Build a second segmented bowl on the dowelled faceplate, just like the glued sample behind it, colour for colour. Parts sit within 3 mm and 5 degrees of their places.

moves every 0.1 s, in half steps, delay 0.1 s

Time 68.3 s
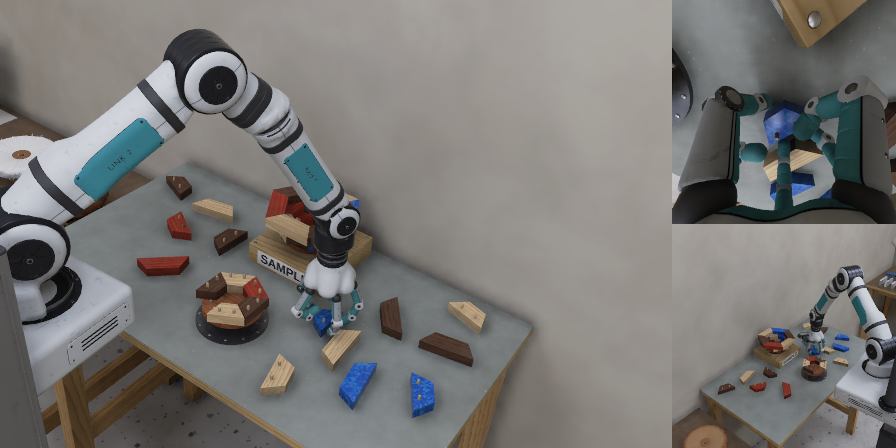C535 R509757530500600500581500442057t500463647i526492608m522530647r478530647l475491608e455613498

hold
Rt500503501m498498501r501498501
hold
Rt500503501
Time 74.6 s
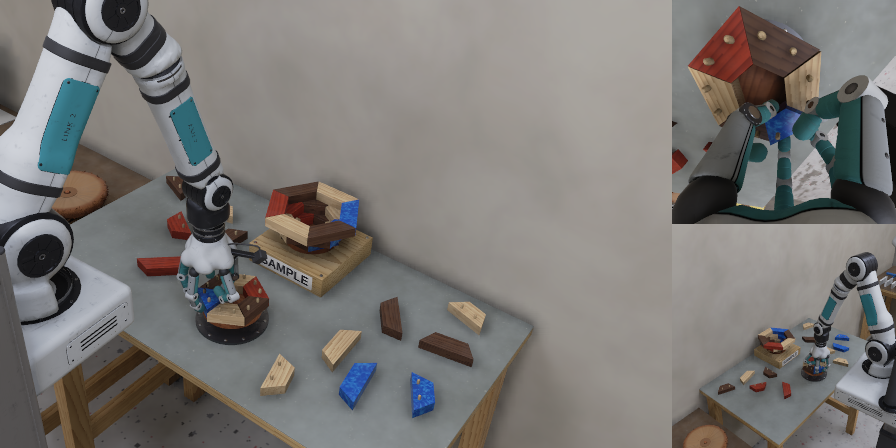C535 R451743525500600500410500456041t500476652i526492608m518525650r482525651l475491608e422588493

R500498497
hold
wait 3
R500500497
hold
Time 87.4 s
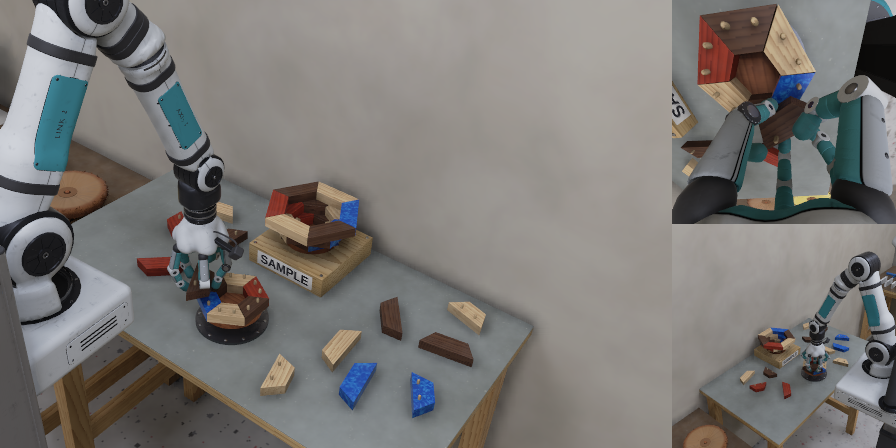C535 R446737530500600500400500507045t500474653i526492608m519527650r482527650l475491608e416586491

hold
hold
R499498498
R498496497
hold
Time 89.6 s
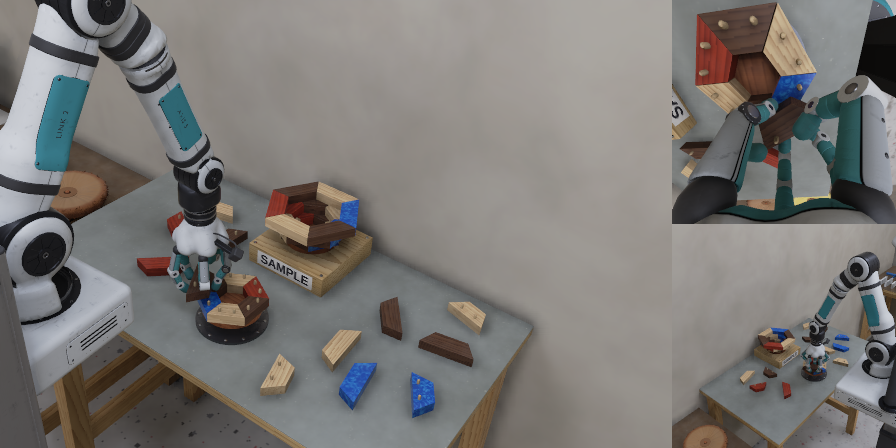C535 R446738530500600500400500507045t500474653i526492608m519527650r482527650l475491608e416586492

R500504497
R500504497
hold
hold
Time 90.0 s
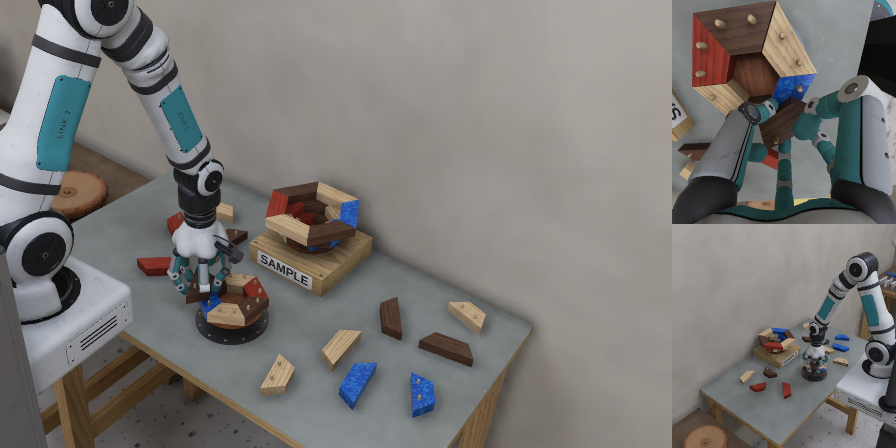C535 R446739530500600500400500507045t500474653i526492608m519527650r482527650l475491608e417587493

hold
Rt500497500m502503500r498503500
hold
Rt500497500
Rt500497500m501501499
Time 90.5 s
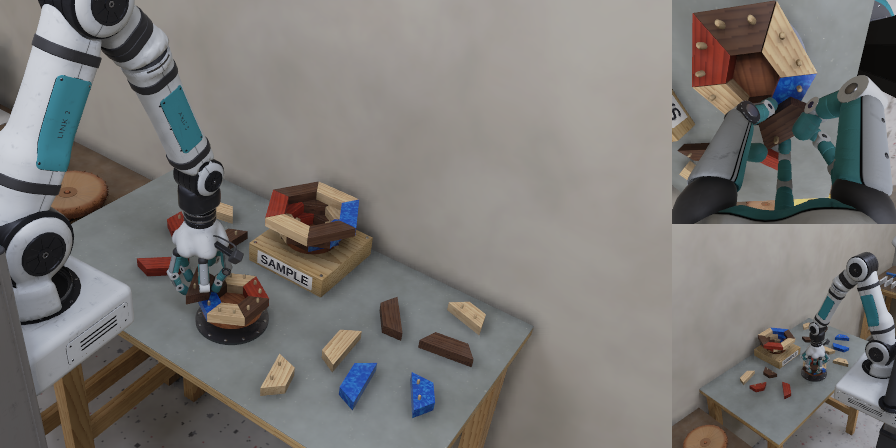C535 R446739530500600500400500507049t500472653i526492608m520529650r481529650l475491608e417587493

Rt500497499m502502499r498502499
Rt500497499
Rt500497499r498501499
Rt500497499m502502499r498501499
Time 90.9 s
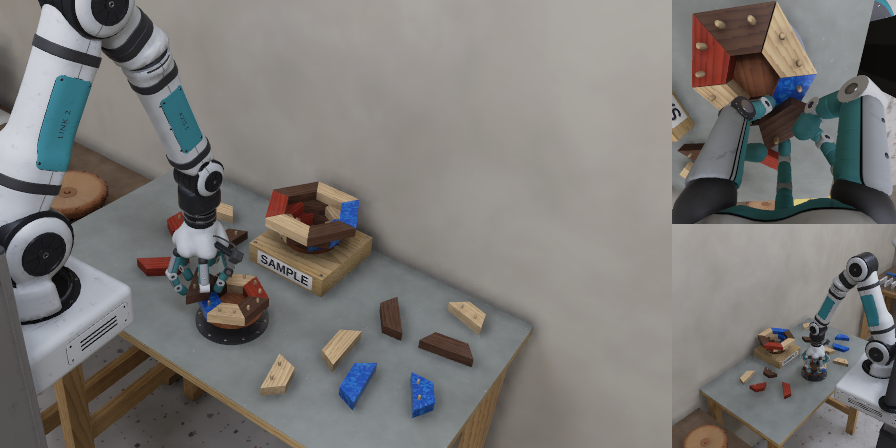C535 R446739530500600500400500507054t500469652i526492608m522531649r479531649l475491608e417587493

Rt500497499r498502499
Rt500497499m502502499
Rt500497499m501501499
Rt500497499m500500499r500500499
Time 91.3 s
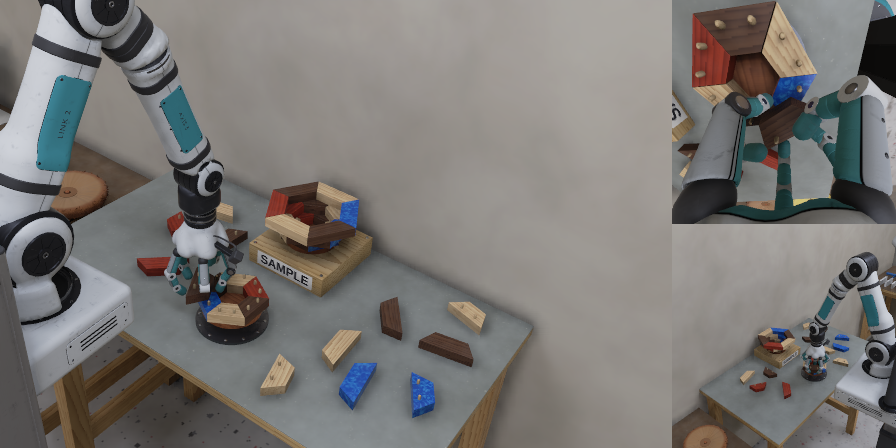C535 R446739530500600500400500507061t500465651i526492608m523533648r477532648l475491608e417587493

Rt500497496m499498499r501499499
R500490497
R500480497r500499499
R499468498
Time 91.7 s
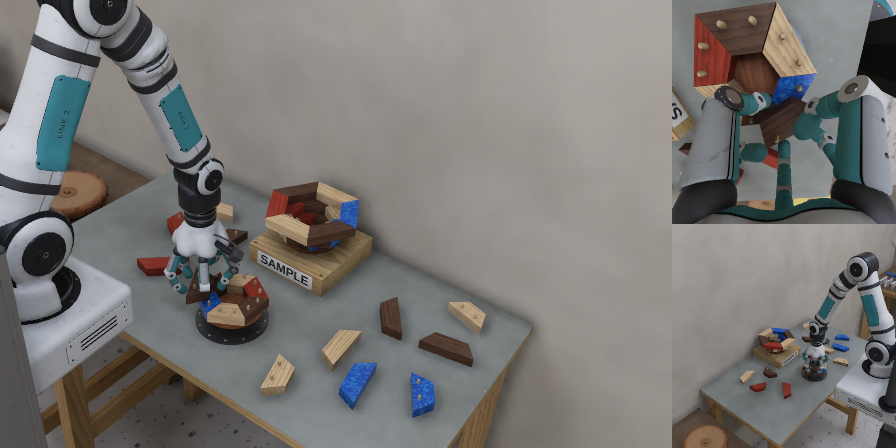C535 R446738530500600500400500507061t500462647i526492608m523532647r477532647l475491608e417586492

R502460496
R520460493
R541470484
R561482478500498500500
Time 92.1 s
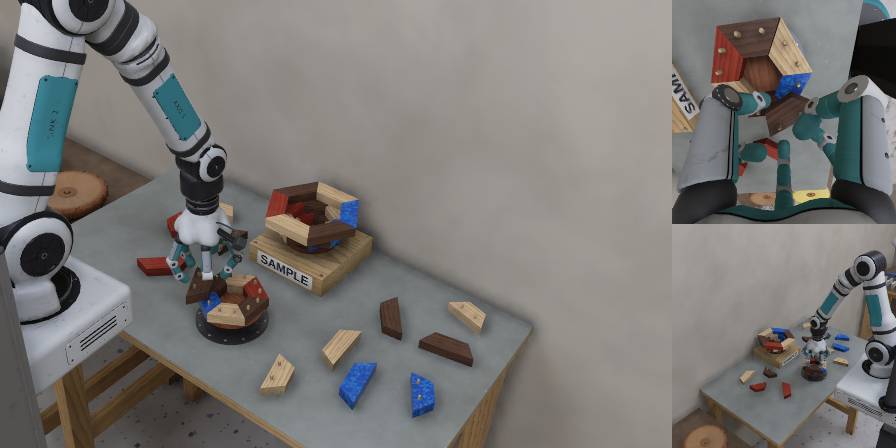C535 R448731529500600500400500507061t500461646i526492608m523531647r477531646l475491608e413583486

R579492475
R593504470
R604512465499498498500
R612518462
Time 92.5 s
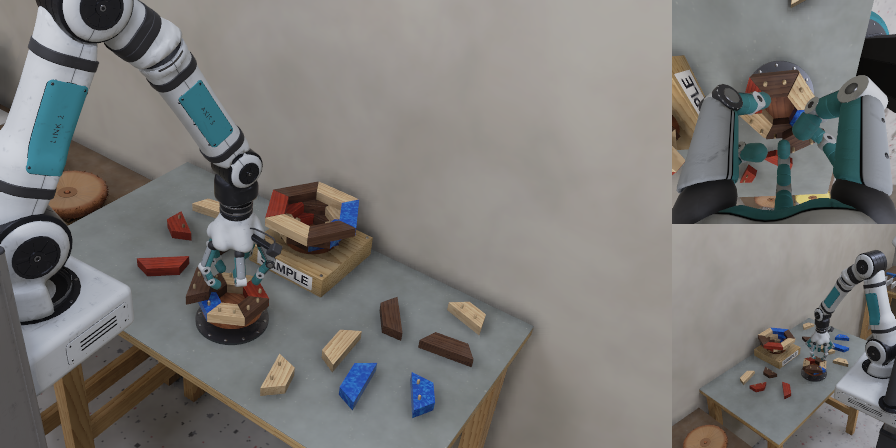C535 R466730524500600501400499506061t500461646i526492608m523531647r477531646l475491608e419585485

R616522461499498498500
R618526460500498500500
R616528461
R612530462499498498500
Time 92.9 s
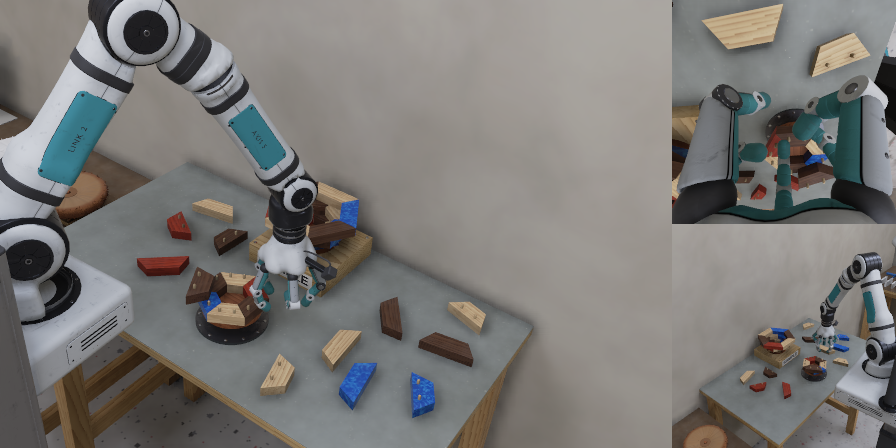C535 R491735516499600500400499504061t500461646i526492608m523531647r477531646l475491608e434591485

R606530464
R597528466500498497500
R585526470500498497500
R567520476
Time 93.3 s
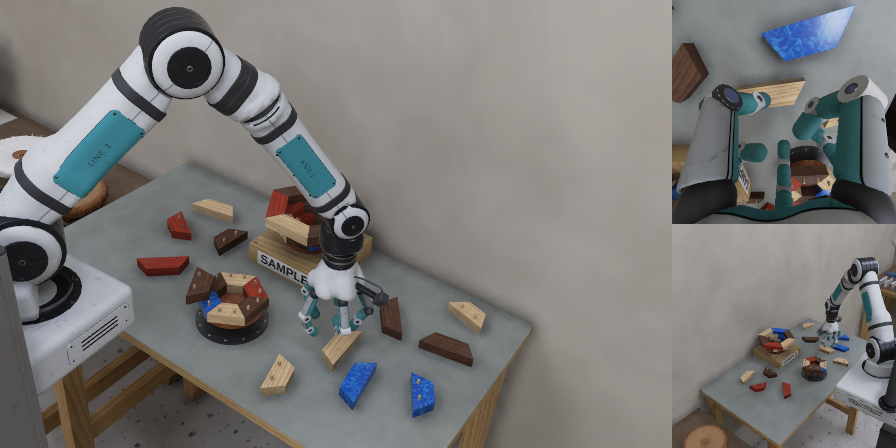C535 R513742509499600500400499503061t500461646i526492608m523531647r477531646l475491608e449601484

R551516484499498498500
R528508491
hold
hold
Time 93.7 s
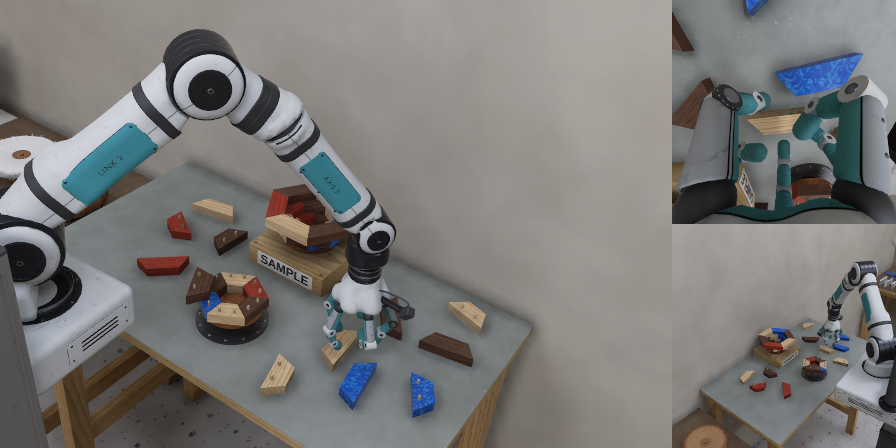C535 R522745506499600500400499502061t500461646i526492608m523531647r477531646l475491608e456608483

hold
hold
hold
R496498501
hold
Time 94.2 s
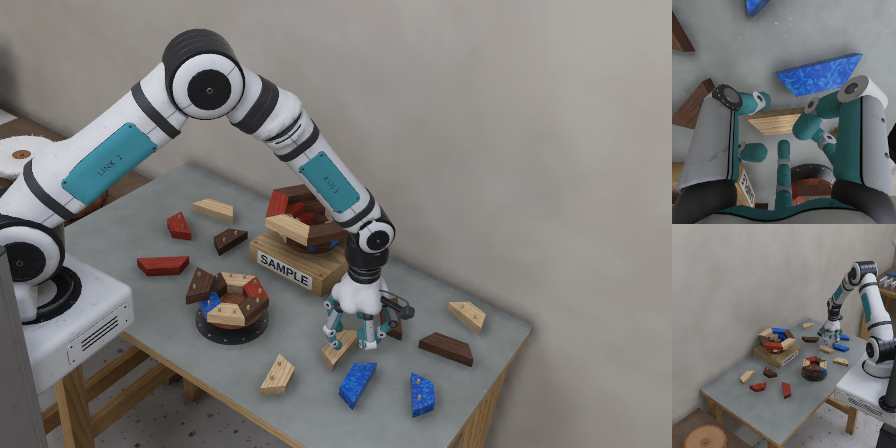C535 R522745506500600500400500502061t500461646i526492608m523531647r477531646l475491608e456608483

hold
hold
B500497500
B499486500
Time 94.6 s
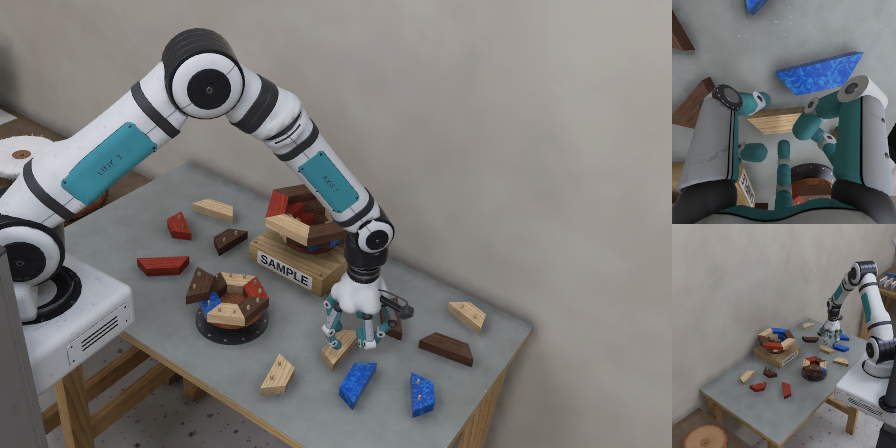C535 R522745506500600500400500502061t500461646i526492608m523531647r477531646l475491608e456608483

B498472500
B498459500
B498450500
R502500499 B497446501
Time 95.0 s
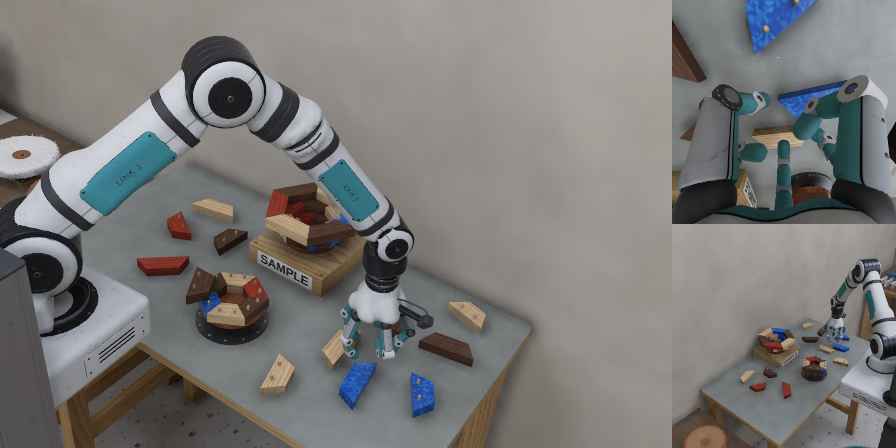C535 R532745499500600500400500502061t500461646i526492608m523531647r477531646l475491608e465608478

B497446501
B498452500
B498462500
B499475500
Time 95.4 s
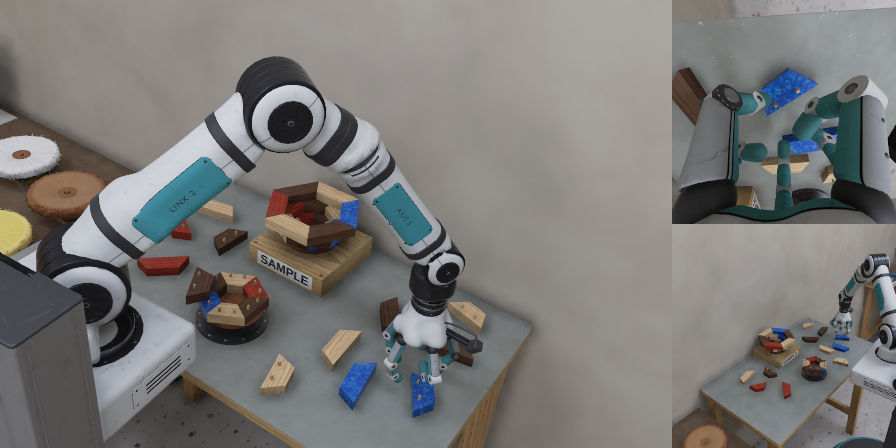C535 R549745488499600500400499502061t500461646i526492608m523531647r477531646l475491608e483608466

B499489500
hold
hold
hold
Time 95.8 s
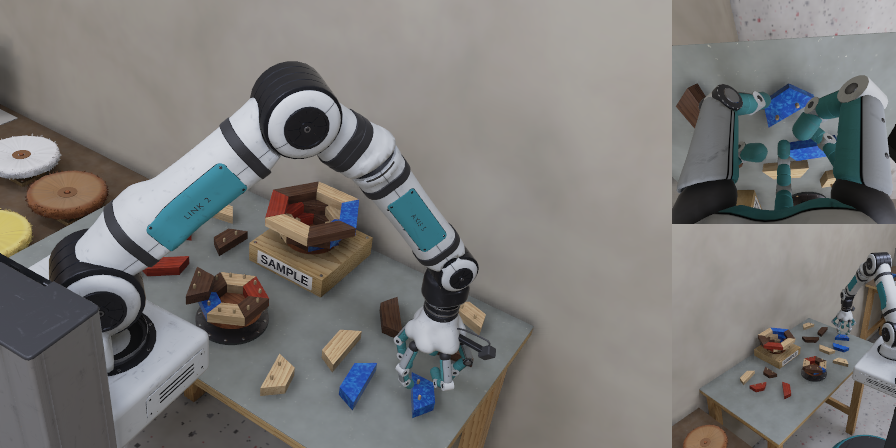C535 R554745485499600500400499502061t500461646i526492608m523531647r477531646l475491608e488607462

hold
hold
hold
hold
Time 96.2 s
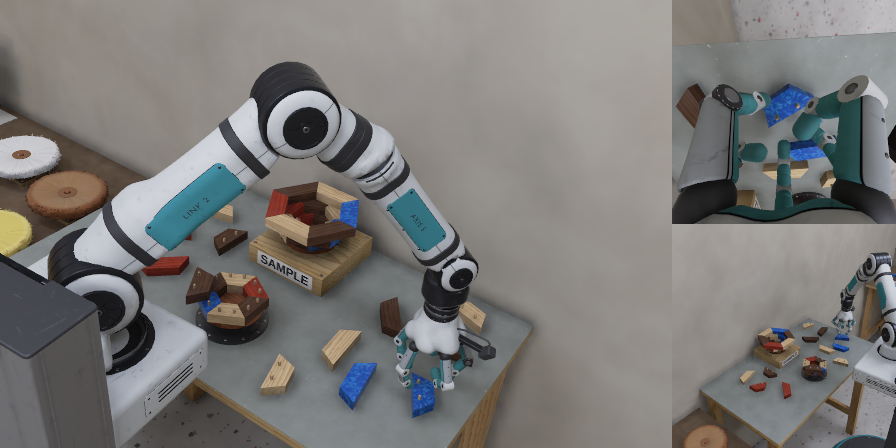C535 R554745485499600500400499502061t500461646i526492608m523531647r477531646l475491608e489608462

R497512500
R496528498500502500500
R494540499
R497542500
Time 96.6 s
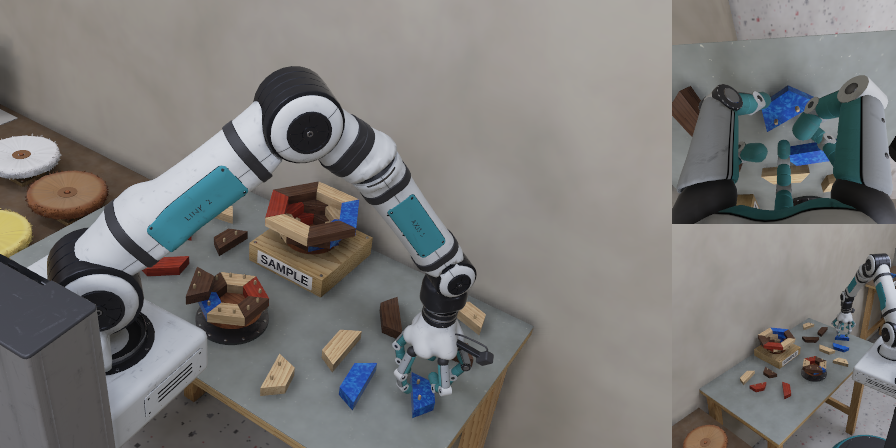C535 R554749484499600500400499502061t500461646i526492608m523531647r477531646l475491608e490609462

R497540500
R497532500
R497518500
hold
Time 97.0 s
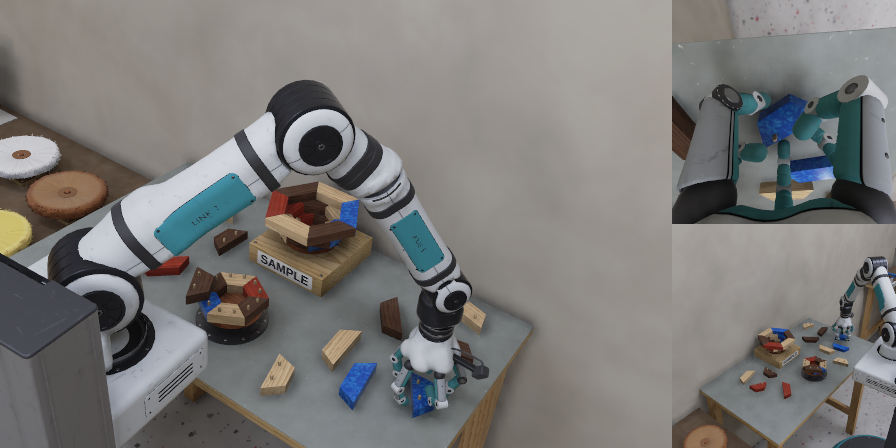C535 R554756485499600500400499503061t500461646i526492608m523531647r477531646l475491608e494614464

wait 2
Rt500503501m499498501r502498501
hold
Rt500503501m499498501
Rt500503501m498498501r501498501
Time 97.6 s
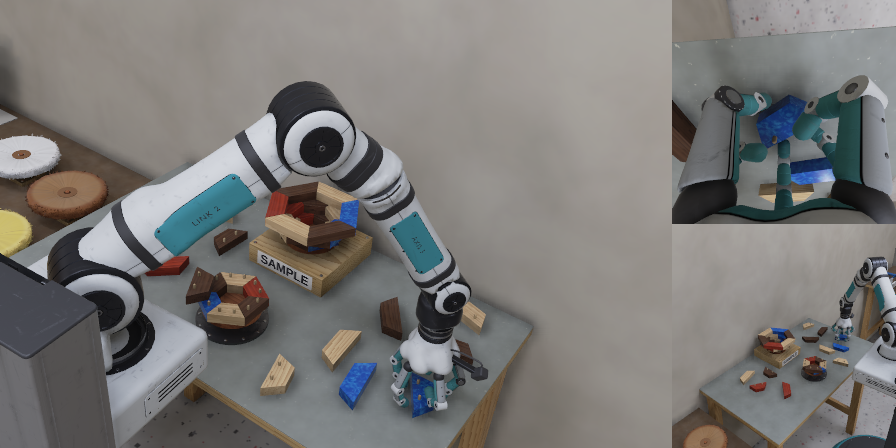C535 R554757485499600500400499503058t500463647i526492608m522530648r478530647l475491608e494615464

Rt500503501r501498501
Rt500504501m498498501
Rt500504501r502498501
Rt500504501m499498500
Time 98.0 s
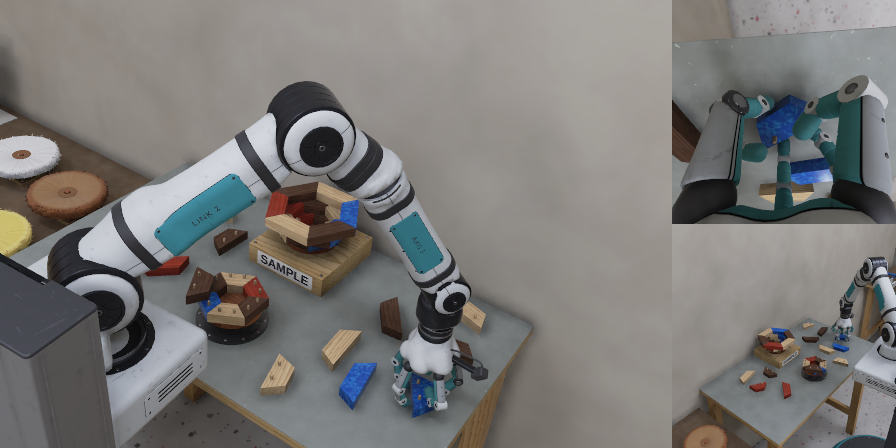C535 R554757485499600500400499503052t500468649i526492608m520528649r479528648l475491608e494615464

Rt500504501m499498500r502498500
Rt500504501m499498500r501498500
Rt500504500m498498500r501498500
Rt500504500r501498500
